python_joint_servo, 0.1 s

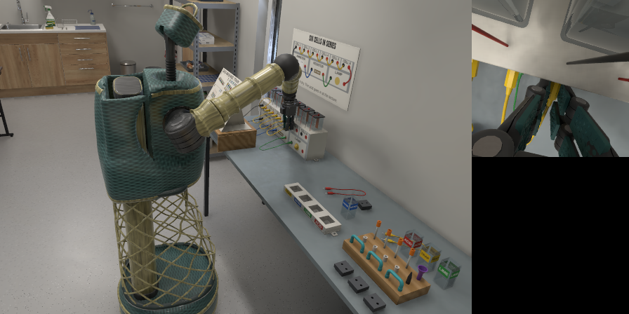R joints 118 -11 50 76 -52 -56 62, 767 275 142, 11 2 -99, 9 -100 -1, 12. Torso joints 628. Base. Camera -146 -1508 957, 28 84 -46, 96 -29 5
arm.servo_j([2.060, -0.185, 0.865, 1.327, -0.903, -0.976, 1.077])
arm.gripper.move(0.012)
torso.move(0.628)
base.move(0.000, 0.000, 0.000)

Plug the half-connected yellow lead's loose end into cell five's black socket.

arm.servo_j([2.062, -0.185, 0.865, 1.328, -0.903, -0.976, 1.077])
arm.gripper.move(0.022)
